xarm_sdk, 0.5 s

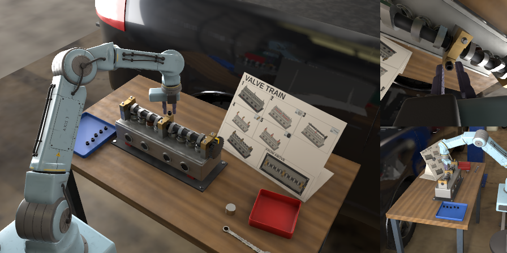R 632 10 196, 0 -1 -100, -61 79 -1, 21. Base. Camera -224 -666 1030, 63 44 -64, 57 -82 0
arm.set_servo_cartesian([631.7, 10.3, 195.8, -179.7, -0.1, -142.3])
arm.set_gripper_position(249)
base.move(0.0, 0.0, 0.0)

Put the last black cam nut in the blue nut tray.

arm.set_servo_cartesian([624.9, 11.8, 196.0, -179.8, 0.1, -182.2])
arm.set_gripper_position(242)
base.move(0.0, -0.1, 0.0)
